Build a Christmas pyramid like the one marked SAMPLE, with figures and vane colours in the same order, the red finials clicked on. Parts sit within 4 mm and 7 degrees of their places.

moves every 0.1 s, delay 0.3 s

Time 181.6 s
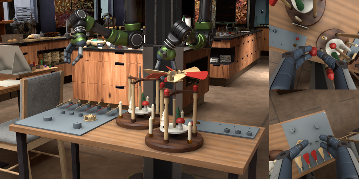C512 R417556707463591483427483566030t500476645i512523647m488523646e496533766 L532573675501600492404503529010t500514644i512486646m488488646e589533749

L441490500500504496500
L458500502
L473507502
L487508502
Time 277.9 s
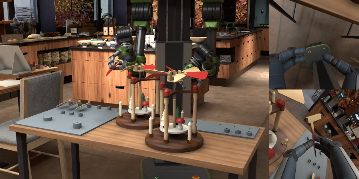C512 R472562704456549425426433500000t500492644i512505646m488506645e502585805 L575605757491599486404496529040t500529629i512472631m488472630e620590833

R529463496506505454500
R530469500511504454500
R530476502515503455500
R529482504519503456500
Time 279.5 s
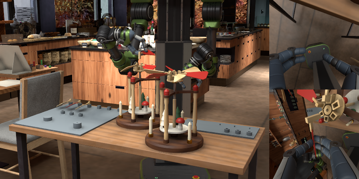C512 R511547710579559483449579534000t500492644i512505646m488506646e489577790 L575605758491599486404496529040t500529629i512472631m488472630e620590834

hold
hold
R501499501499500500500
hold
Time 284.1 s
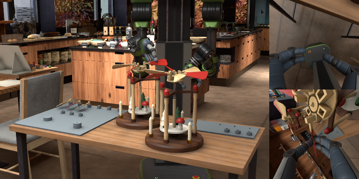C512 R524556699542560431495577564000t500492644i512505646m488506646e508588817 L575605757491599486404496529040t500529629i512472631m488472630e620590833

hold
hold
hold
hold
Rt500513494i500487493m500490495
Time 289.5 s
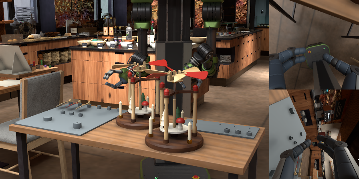C512 R460587731420511441491401493014t500484645i512515646m488515647e511589844 L575605757491599486404496529040t500529629i512472631m488472630e620590833

R485517508531491521500
R486518508532491519500
R486518508532491518500
R487518508533491517500
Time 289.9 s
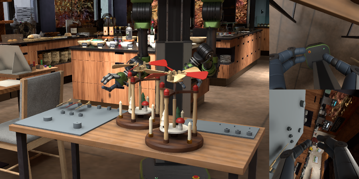C512 R455593733425512435518409462014t500484645i512515646m488515647e511589846 L575605758491599486404496529040t500529629i512472631m488472630e620590833

R488518508533491516500
R489519508534491516500
R489518508535492515500
R490518508535492514500
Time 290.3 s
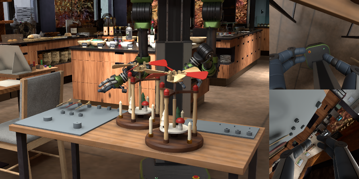C512 R451599735429522433541435435014t500484645i512515646m488515647e512589846 L575605757491599486404496529040t500529629i512472631m488472630e620590833

R491517507535493513500
R492516508536493512500
R492514507536494511500
R493513508536494511500
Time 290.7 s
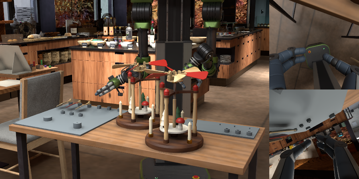C512 R447606738430536438556473422014t500484645i512515646m488515647e512589844 L575605757491599486404496529040t500529629i512472631m488472630e620590833

R493512508536495510500
R493510509537496510500
R492509510537497509500
R492508511537498508500
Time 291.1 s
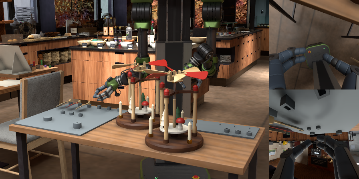C512 R445611740429550451563514423014t500484645i512515646m488515647e511589840 L575605757491599486404496529040t500529629i512472631m488472630e620590833

R491507510537499508500
R490508510537500507500
R490508509537501506500
R488508508534501505500
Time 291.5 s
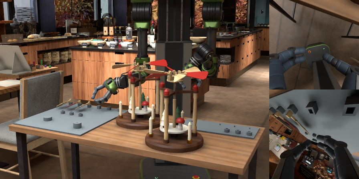C512 R442615744425560472562550440014t500484645i512515646m488515647e510590835 L575605757491599486404496529040t500529629i512472631m488472630e620590833

R486508507529501504500
R484509506522501503500
R484508505514501502500
R488506504508501501500
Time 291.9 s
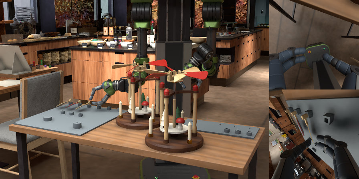C512 R438618747421561498558574465014t500484645i512515646m488515647e509590828 L575605757491599486404496529040t500529629i512472631m488472630e620590833

hold
hold
hold
hold
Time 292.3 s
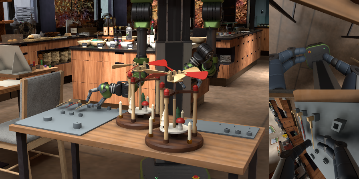C512 R433620749420559509556580478014t500484645i512515646m488515647e508589823 L575605757491599486404496529040t500529629i512472631m488472630e620590833

R496501501
R491504502
R487506503
R486507503500499501500
R487506503
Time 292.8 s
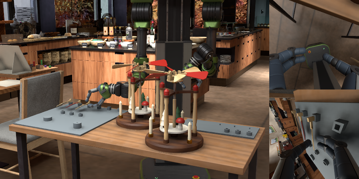C512 R432621749420559509556580478014t500484645i512515646m488515647e507589823 L575605758491599486404496529040t500529629i512472631m488472630e620590833

R489505502
R493503502
hold
hold
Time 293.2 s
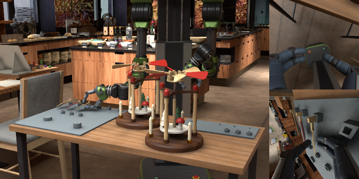C512 R428623750419558509555580479014t500484645i512515646m488515647e507589822 L575605757491599486404496529040t500529629i512472631m488472630e620590833

Rt500504500i500496500m500495500
Rt500505500
Rt500505500i500496500m500494500
Rt500505500i500495500m500494500
Rt500505500m500494500
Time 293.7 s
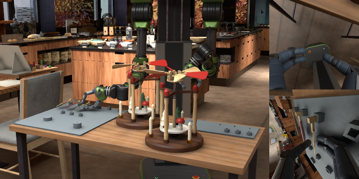C512 R426624750419558509555581479013t500484645i512515646m488515647e507589822 L575605757491599486404496529040t500529629i512472631m488472630e620590833

Rt500505500i500495500m500495500
Rt500500499i500495500m500499499
Rt500504498i500498499m500496498
Rt500511495i500494497m500490496
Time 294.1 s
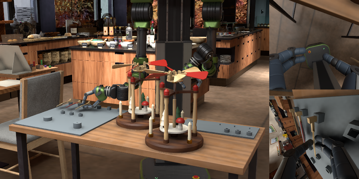C512 R426624750419558509555581479001t500490646i512509646m488508647e507589822 L575605757491599486404496529040t500529629i512472631m488472630e620590833

Rt500518491i500489494m500486493
Rt500519490i500487493m500484492
hold
hold
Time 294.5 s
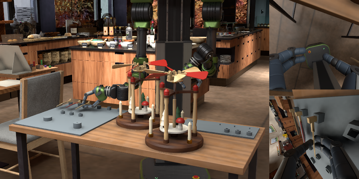C512 R426624750419558509555581479000t500491645i512507646m488507647e507589822 L575605757491599486404496529040t500529629i512472631m488472630e620590833

R500489501
R501479500498501500500
R502468497490503499500
R504463493481505497500
R506464488470508495500
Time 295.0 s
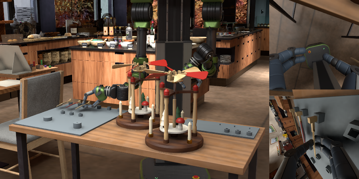C512 R426623750419558509555581479000t500493645i512507646m488506647e507589822 L575605757491599486404496529040t500529629i512472631m488472630e620590833

R508468485463510493500
R509474482458512492500
R510478479456512490500
R510481477455513489500
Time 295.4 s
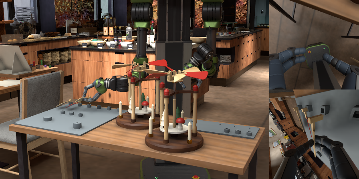C512 R427611747422562500556571457000t500493644i512507646m488506647e507589822 L575605758491599486404496529040t500529629i512472631m488472630e620590833

R510482475455513487500
R509482473456513486500
R510482472457514485500
R510482472458515484500
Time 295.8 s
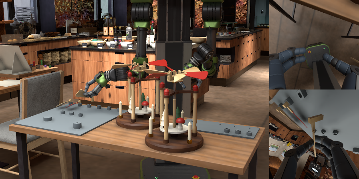C512 R430605740426565480554539426000t500493644i512507646m488506647e506589820 L575605757491599486404496529040t500529629i512472631m488472630e620590833

R510480473458516483500
R510478473459516481500
R510476472460517480500
R509472472461517479500
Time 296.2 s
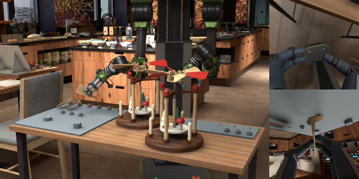C512 R434599729432560457540482410000t500493644i512507646m488506647e504588815 L575605757491599486404496529040t500529629i512472631m488472630e620590833

R508470472462518477500
R508467472462518476500
R508466473464518474500
R508464473465518473500
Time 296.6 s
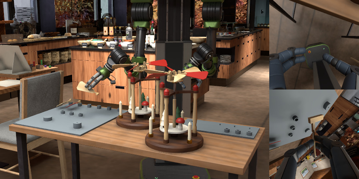C512 R437592720435553446518441421000t500493644i512507646m488506647e502587811 L575605758491599486404496529040t500529629i512472631m488472630e620590833

R509462474466518471500
R510461475468518468500t500516492i500487494
R511460477470517466500
R513460480473516464500
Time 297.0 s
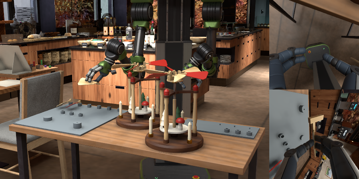C512 R439579709436546438478412458000t500493644i512507646m488506647e498584803 L575605757491599486404496529040t500529629i512472631m488472630e620590833

R516460482476515462500
R519460484480515459500
R522461487484513457500
R525461490489512455500
